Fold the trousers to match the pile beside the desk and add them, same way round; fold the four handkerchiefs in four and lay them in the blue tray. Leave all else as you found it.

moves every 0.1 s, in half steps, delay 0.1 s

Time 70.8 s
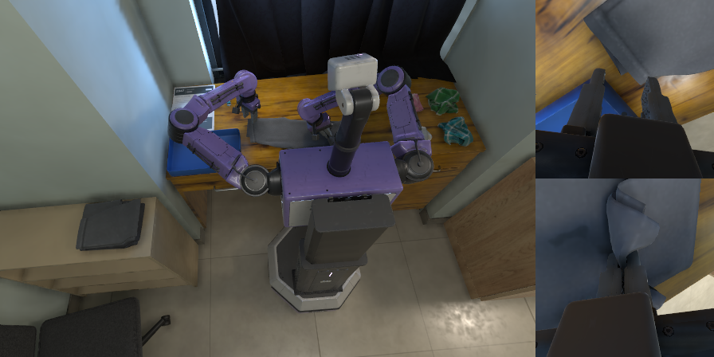C562 R561789459550587504586450507018e601693441 L473771471499600500576500435040e428695404

R501500503499500515500
R502500501499500516500
R502500501499500516500
R500500500499500516500e542506501
R492502499500500519500
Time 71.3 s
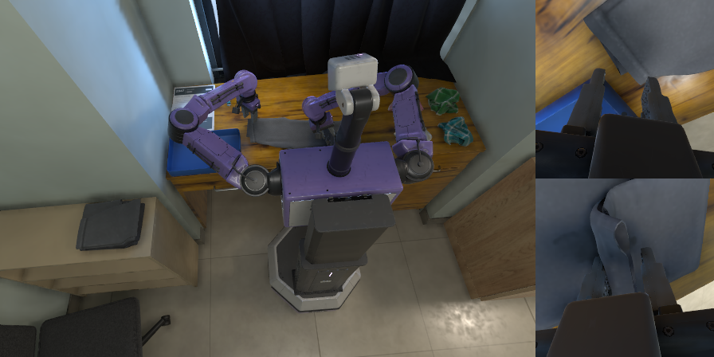C562 R561789459539592503592460507034e609693442 L473771471499600500576500435040e428695404

R482504498498500525500
R473504498498500527500
R469504498497500528500
R467502498499500523500
R465502497499500516500e508512503
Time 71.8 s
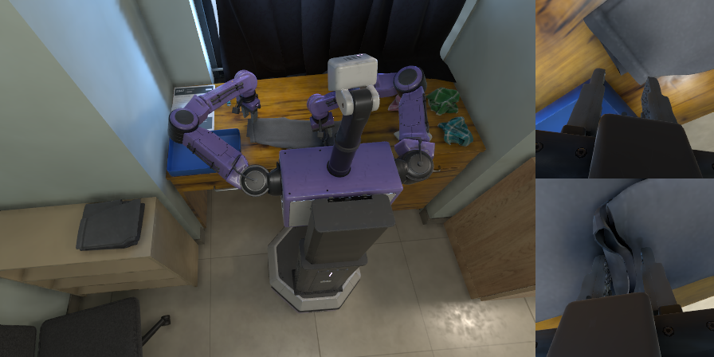C562 R556790459522598502597478508034e616696442 L473771471499600500576500435040e428695404

R465500497499500510500e494514504
R463500496499500508500e490514505
R463500498499500508500
R465496497499500508500
R475472494500500513500
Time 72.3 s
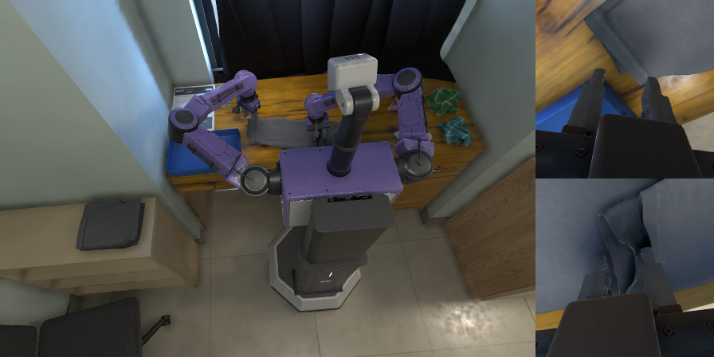C562 R549790458516599501598484508034e615698443 L473771471499600500576500435040e428695404

R486444491500500519500
R495422490499500523500e558472483
R497418489499500523500e559474482 L501498498500498500500
R499442491 L500500500
R499470496499500508500 L500500500
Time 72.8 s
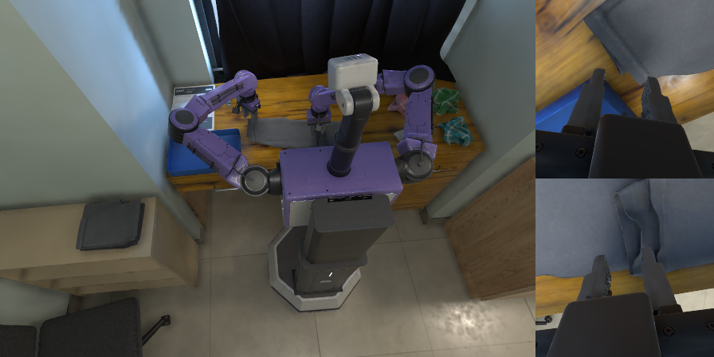C562 R547776456501600501600499508034e623693440 L473771471499600500576500435040e428695404

hold
hold
hold
B500500501
B500500508
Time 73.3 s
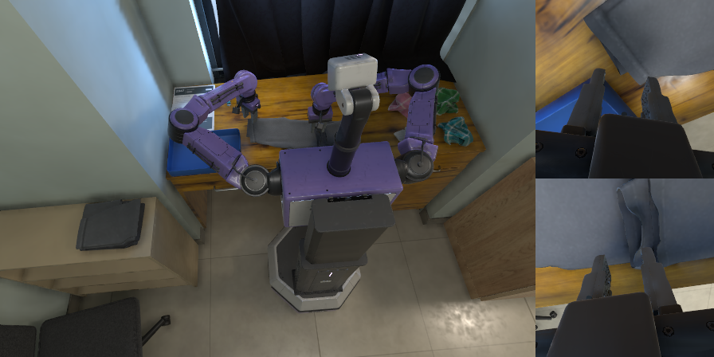C562 R546775456500600500600500508034e624693440 L473771471499600500576500435040e428695404

B500500521
R498500499 L498500499 B500500536
L496500499 B500500550
R496500499 L494500498 B500500561
B500500569
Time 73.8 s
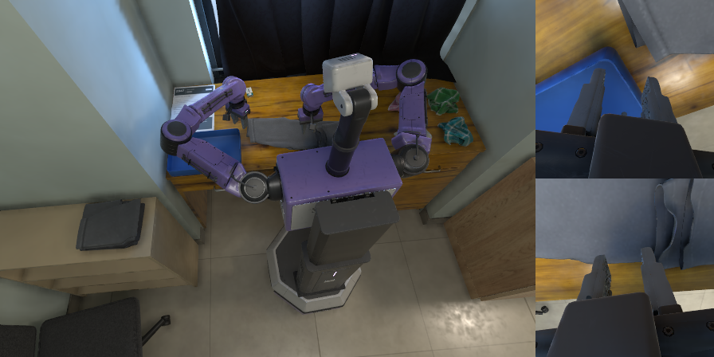C562 R532775454500600500598500522034e611693449 L457771460499600499585500447040e421695387

R498500499 B500500573
B500500575
L501500498 B500500574
B500500569
B500500561
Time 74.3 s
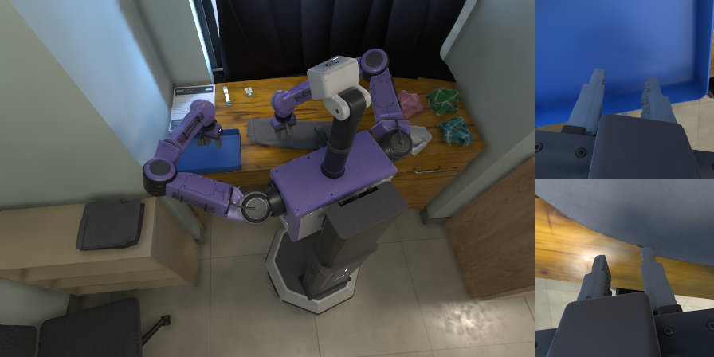C562 R504776446500600500588500547034e582693463 L431771431500600499596500471040e416695351

L502498501 B500500550
B500500537
L503498503 B500500522
R504500501
L503500505
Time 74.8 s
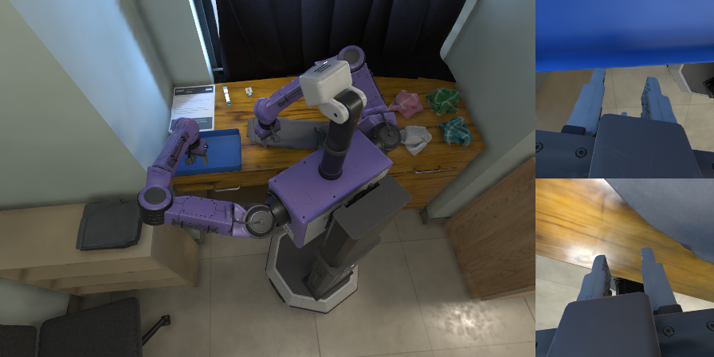C562 R493775440500600500582500557034e568693466 L422771417500600500598500483040e417695336

hold
hold
hold
hold
R479506533501514498520
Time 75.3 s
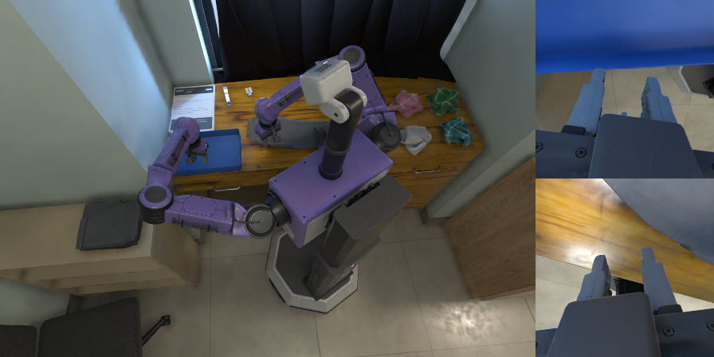C562 R494776441500600500582500557034e569693466 L423771418500600499598500482040e417695337

R457512566501528496500e468514494
R438516591502540494500e453522491
R434518596502544494500e445530488
R434518598502544494500
R434518598504544495500
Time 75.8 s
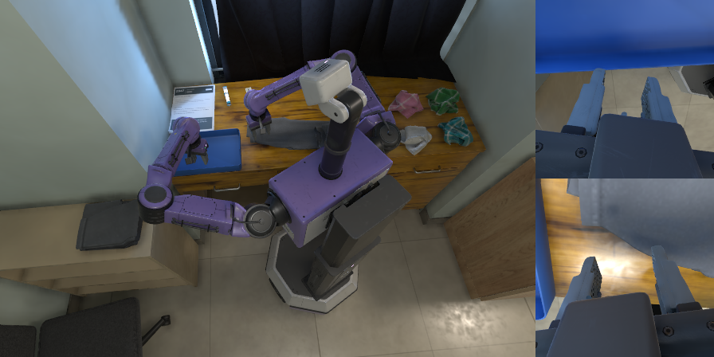C562 R482779457504600500594496534054e559697464 L423771418500600499598500482040e417695337

R434518598503544497500
R438518593503542497500e428548468
R455512565503528499500e449542477
R476506534
R492500510502504501500
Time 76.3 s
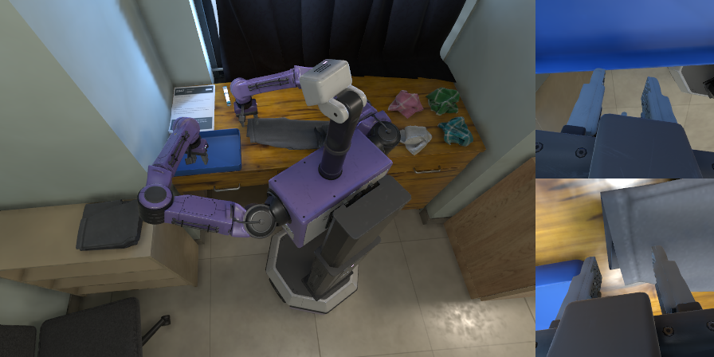C562 R471782473507600500599493510054e548704459 L422771418500600499598500482040e417695337

hold
hold
hold
R503516503500502500503
R505530504
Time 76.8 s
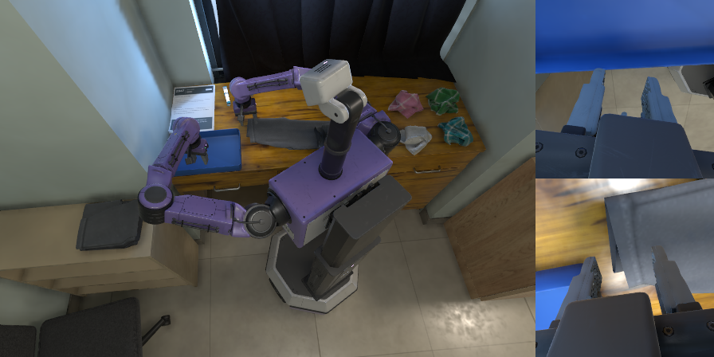C562 R471782474507600501599493509054e547705458 L423771418500600499598500482040e417695337

R509540505501502498500
R509542505501502498500
R509544505
R507542504
R505528504
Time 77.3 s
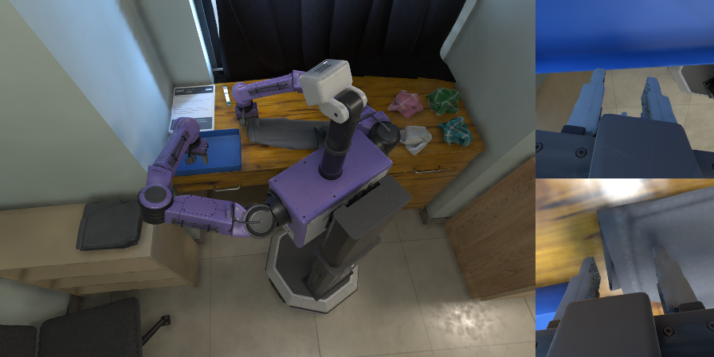C562 R472791475508600501599492508057e546709458 L423771418500600499598500482040e417695337

hold
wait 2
R500500500
R500502500
R500506500
R500508500
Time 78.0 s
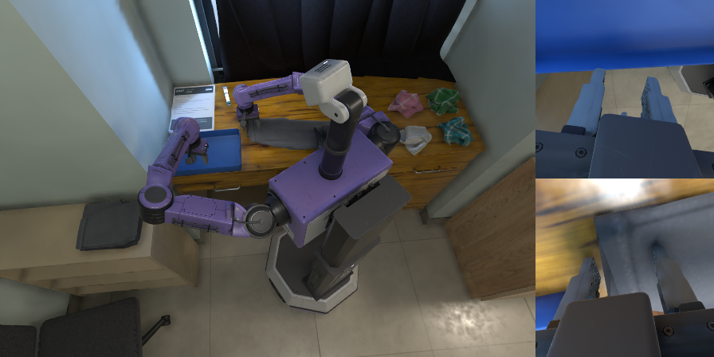C562 R473793475508600501599492508057e546710458 L423771418500600499598500482040e417695337

R500508500
R502508501
R502508501
R502508501
R500508500500502500497
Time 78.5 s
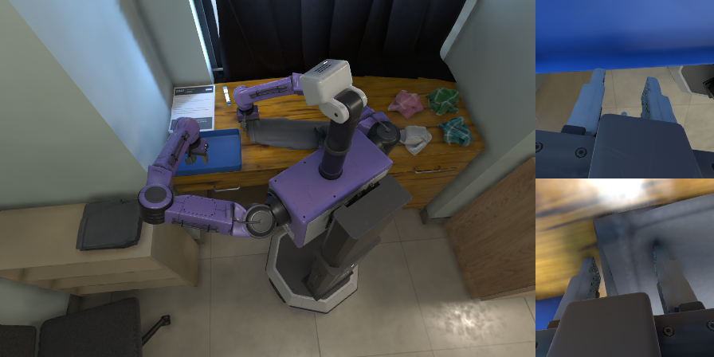C562 R473795475508600501599492508057e546711458 L423771418500600499598500482040e417695337

R502508501501502498490
hold
R500508500500500500509
hold
R498508499
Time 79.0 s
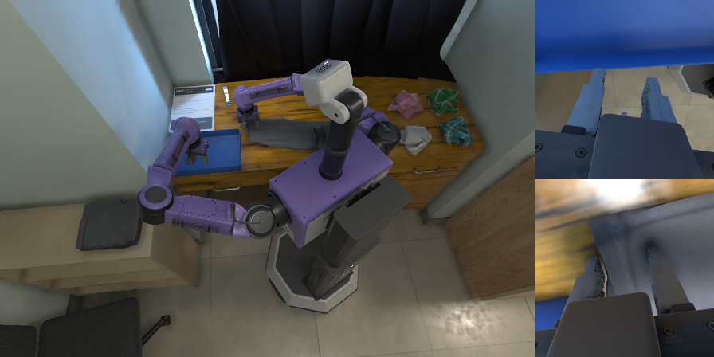C562 R473795475508600501599492507055e546711458 L423771417500600499598500482040e417695337

hold
hold
hold
hold
R501506498499500496493
R503506497500498494485
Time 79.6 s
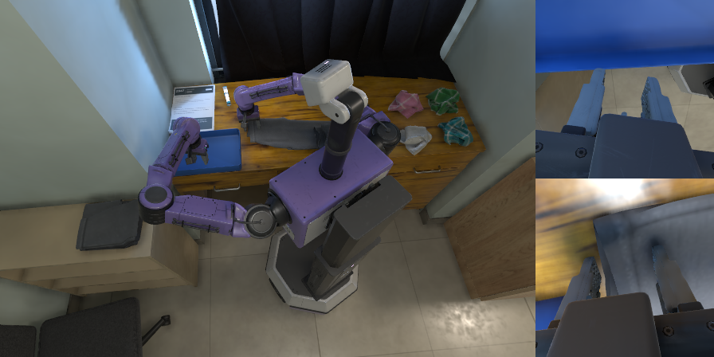C562 R473795475508600501599492507048e546711458 L423771417500600499598500482040e417695337

R507504498500498494500
R511506497500498494490
R513506498500500494490
R513506500500500494492
R513506500501500492500
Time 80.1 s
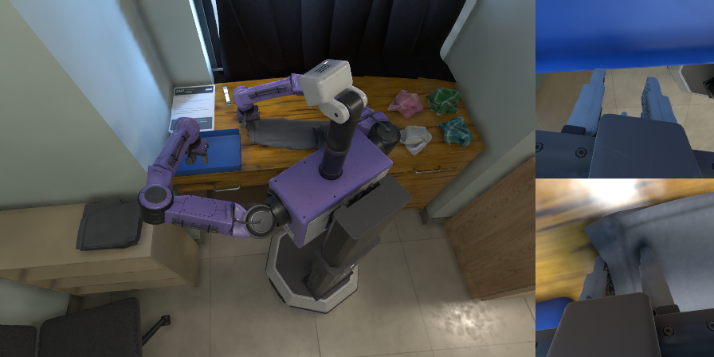C562 R475795475512599501599488508026e545711457 L423771417500600499598500482040e417695337

R515506501499500489490
R515506501
R513506500500500494493
R513506500
R513506500499500497495
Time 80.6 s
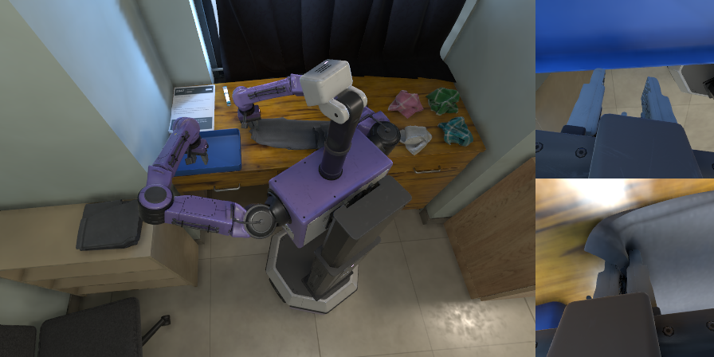C562 R477795475518598502598482508011e544711457 L423771417500600499598500482040e417695337

R510506501498500499495
R508504501
hold
hold
hold
hold
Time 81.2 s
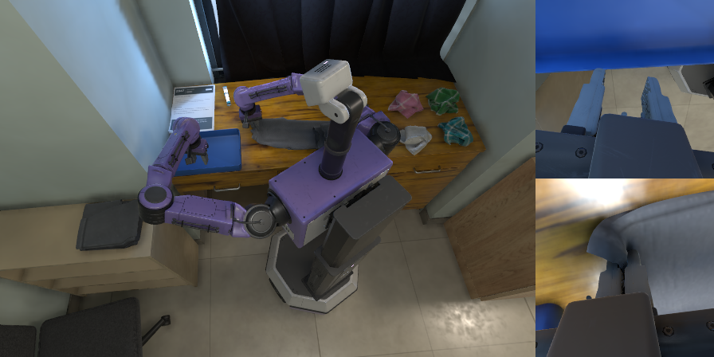C562 R478794475518598501598482508007e545710457 L423771417500600499598500482040e417695337

hold
R504488499501500504500
R506472500499500508500
R510458501499498510500
R510448501498500512500e543466523
R517438499499500515500
R525428502499500516500
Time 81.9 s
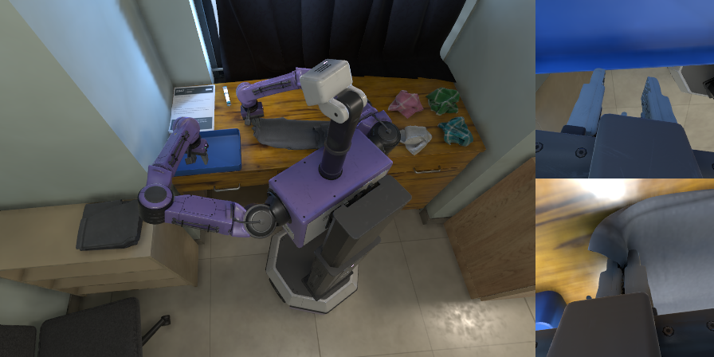C562 R480787476512599501599488508007e553703462 L423771418500600499598500482040e417695337

R531420502499500516500
R535418503499500516500
R544422502497500516500e587456518
R554428503497500516500e595464519
R561432506497500514500e599470514
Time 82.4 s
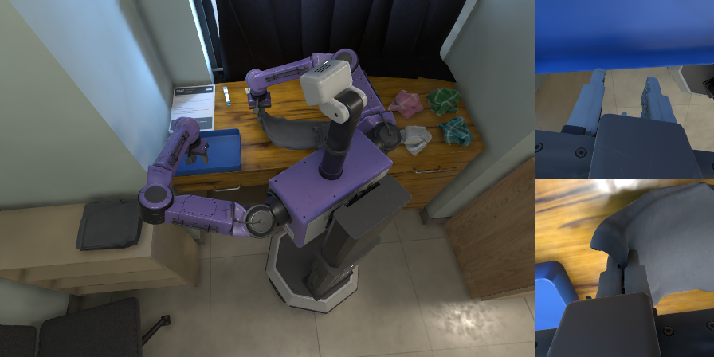C562 R487771476499600500600501508007e570692466 L423771417500600499598500482040e417695337

R563434506499500515500e601472508
R571440507499500515500
R578448505497500514500
R584454507497500514500
R586458507497500514500
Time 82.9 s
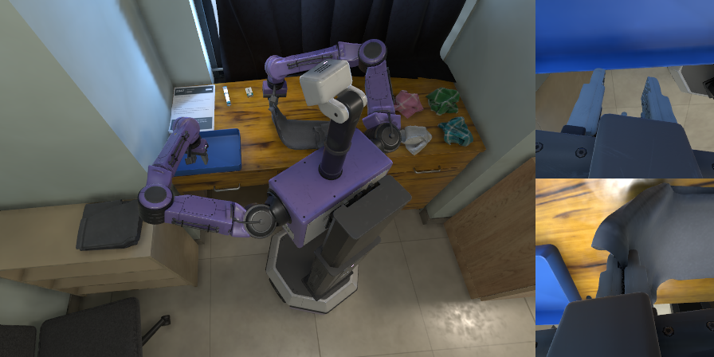C562 R502758477488599499599512508007e593688467 L423771418500600499598500482040e417695337

R590466507497500514500e618518487
R595476506497500514500e620530481
R597482507498500512500e620540475
R598488509498500512500
R598496509498500512500
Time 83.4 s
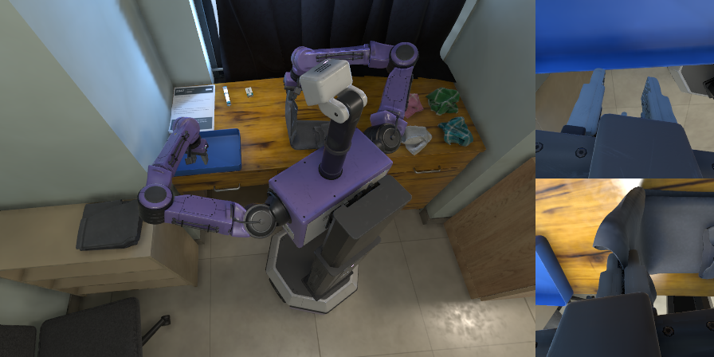C562 R521752479477597498597523508007e619694463 L423771418500600499598500482040e417695337

R599506507497500514500
R599514507497500514500
R593516506498500512500
R566512505499500508500
R535508503
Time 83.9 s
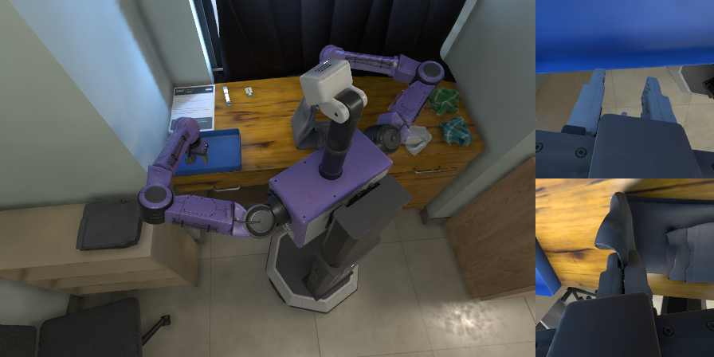C562 R541753480467594497594533508007e639707452 L423771418500600499598500482040e417695337

R512504502
hold
hold
hold
hold
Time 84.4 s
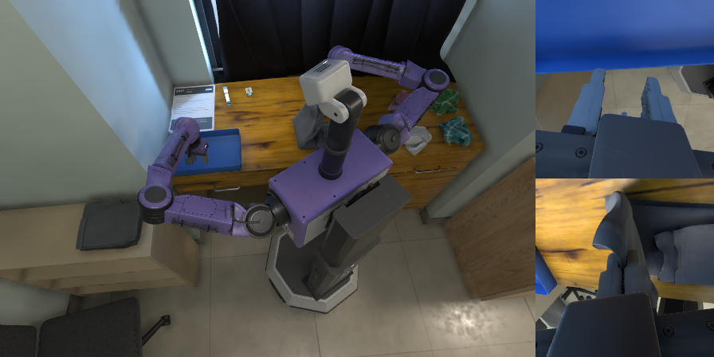C562 R544754481466594497594534508007e640709451 L423771418500600499598500482040e417695337

hold
hold
hold
hold
hold
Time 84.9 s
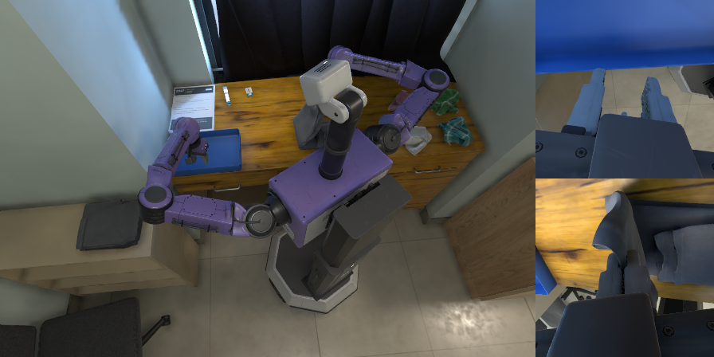C562 R544754481466594497594534508007e640708451 L423771418500600499598500482040e417695337

hold
hold
hold
R525514500500500506500
R552528501499500510500
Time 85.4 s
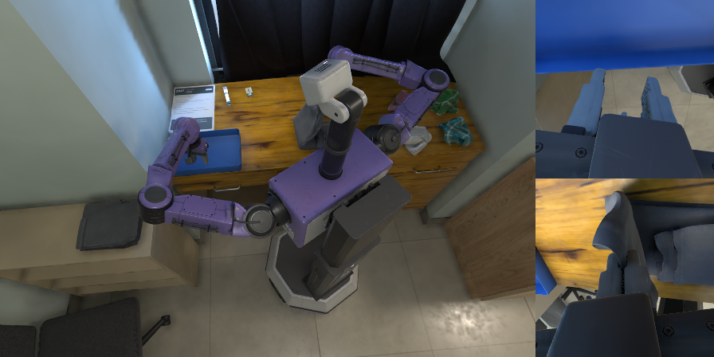C562 R544754481466594497594534508007e640708451 L423771418500600499598500482040e417695337

R576540500499502515500
R580544501499502515500
R575550502497500514500
R567558501499500510500
R563564502499500508500
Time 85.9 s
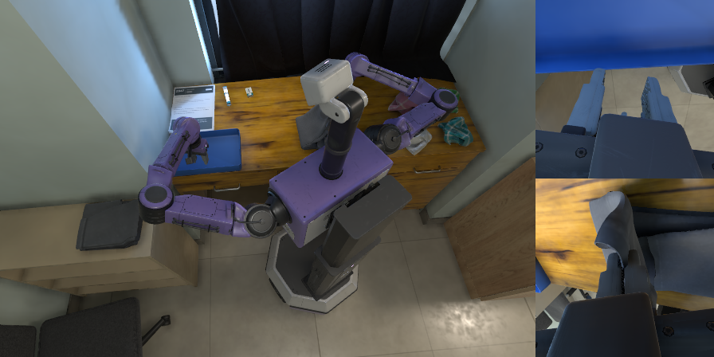C562 R558761481458591497590543507007e651723438 L423771418500600499598500482040e417695337

R558566502499500508500
R552562502499500508500
R542556501
R534552501498500506500
R528548499499500504500
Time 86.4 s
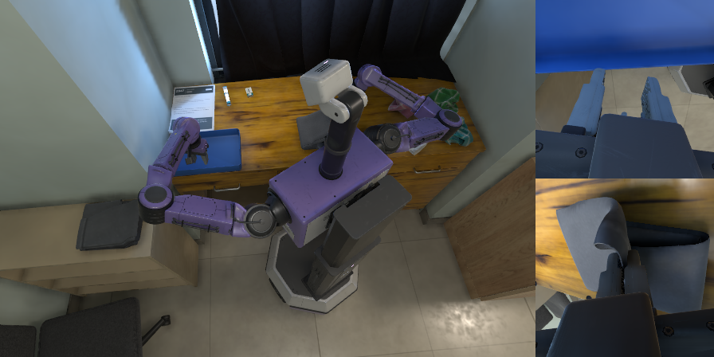C562 R569775482452588496587548507007e655733425 L423771418500600499598500482040e417695337

R522544499
R513536498
R509534499
R506530500
R504520499
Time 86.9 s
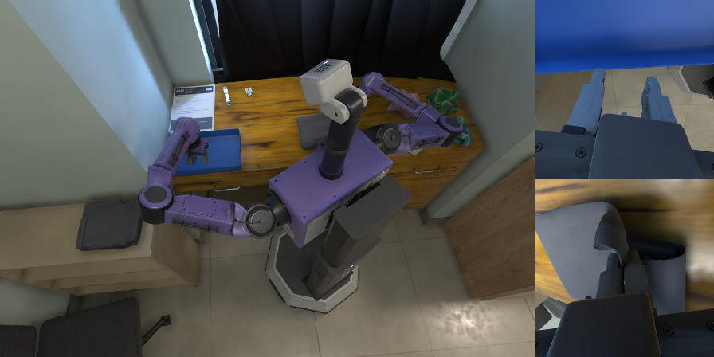C562 R574784482450587496586550507007e656735420 L423771418500600499598500482040e417695337

R503510499
hold
hold
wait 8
R502500501501500498500
R504502499502500494500
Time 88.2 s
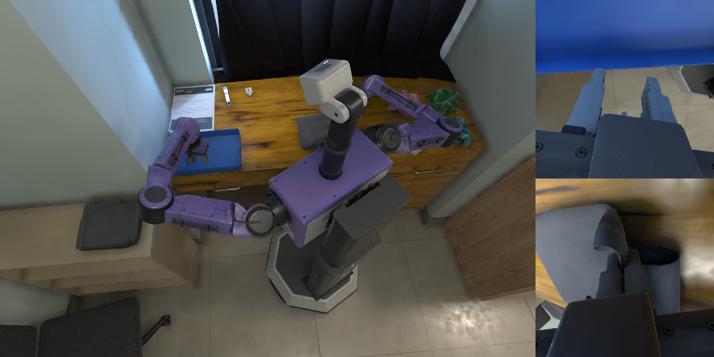C562 R574787482450587496587550507007e656736420 L423771418500600499598500482040e417695337

R506504500501500490500
R507504498501500490527
R506504500502500488500
R503504499502500488500
R500504500502500488500
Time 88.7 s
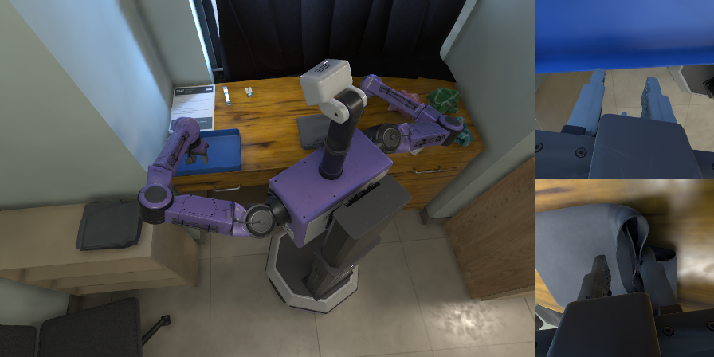C562 R576787482457590497590543507034e656734421 L423771418500600499598500482040e417695337

R500504500499500489500
R500502500499500489500
R502502501500500487500
R510502501501500484500
R519504500503500480500
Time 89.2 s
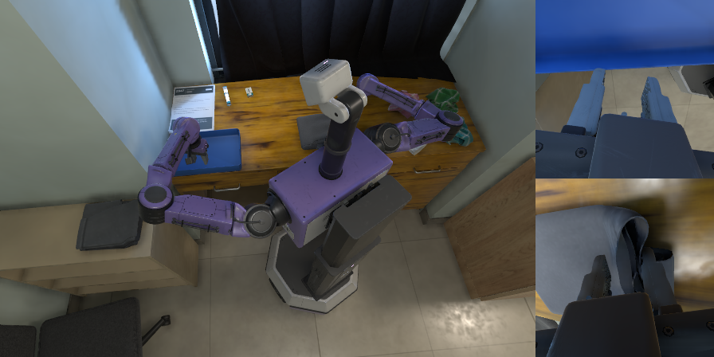C562 R576788482464593497593536507034e655732424 L423771418500600499598500482040e417695337

R525504500501500477500
R529504501501500477500
R533502502502500482500
R537502502502500488500
R539500502501500492500
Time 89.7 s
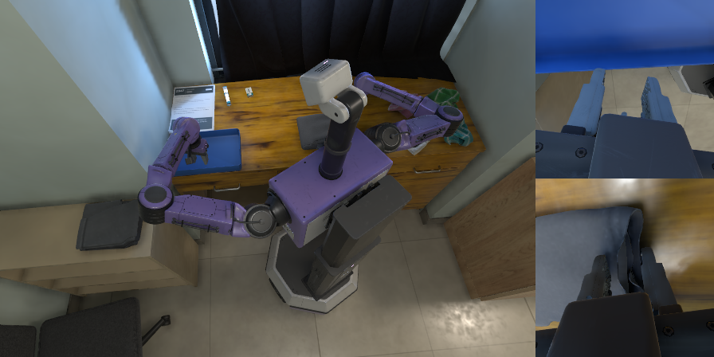C562 R581789482479598499597521508034e655729426 L423771418500600499598500482040e417695337

R541500503501500492500
R541500503501500492500
R539498502501498492536
R528486499501488490500
R513472494502476488500
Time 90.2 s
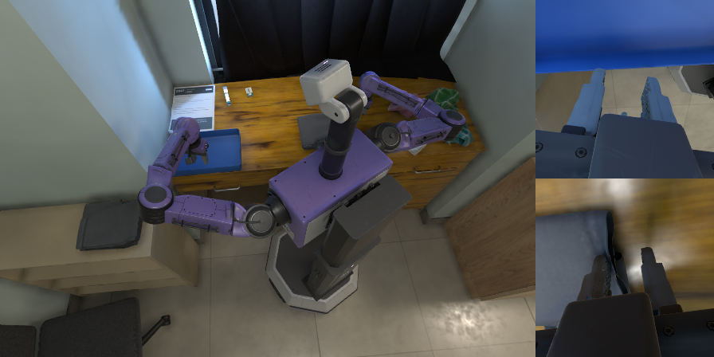C562 R590789483485599499598515509061e657730422 L423771418500600499598500482040e417695337

R503462491504468489500
R499458489504464489500
R499456489504464489500
R499456489502464488500
R499458489502464488500
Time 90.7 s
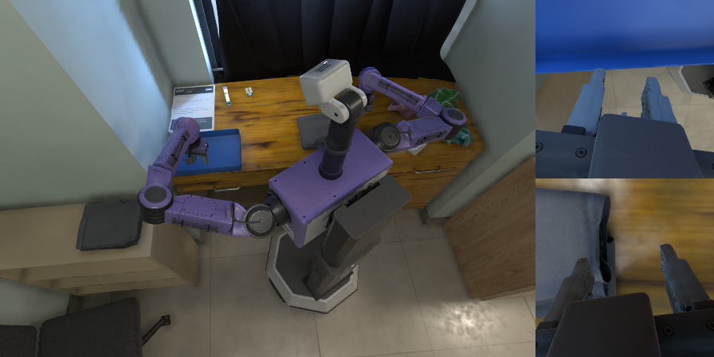C562 R591781481492600499595508529070e656728424 L423771418500600499598500482040e417695337

R499460491504466489500
R498472493503476492500
hold
R501496498
hold
